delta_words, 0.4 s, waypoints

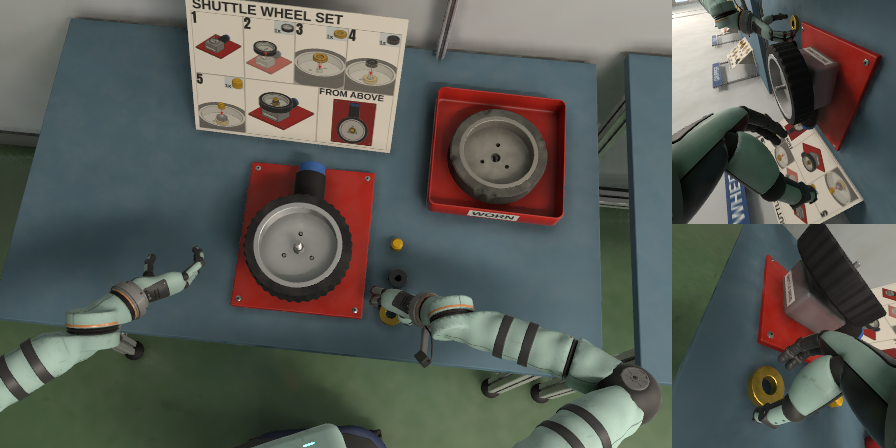R 103 1309 272, 0 100 1, -81 -1 59, 57, tips 12 5 105, 20 74 105, 6 74 105. L -285 1143 332, -6 58 82, -100 0 -8, 63, tips 13 -1 104, 17 -78 105, 4 -77 105. Base. Camera 1324, 0 95 33, 100 0 0

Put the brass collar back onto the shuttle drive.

R down 15 tipaway 0 close 12t500506500i500491500m500492500 L right 0 open 1t500500500i500500500m500500500 B500500500
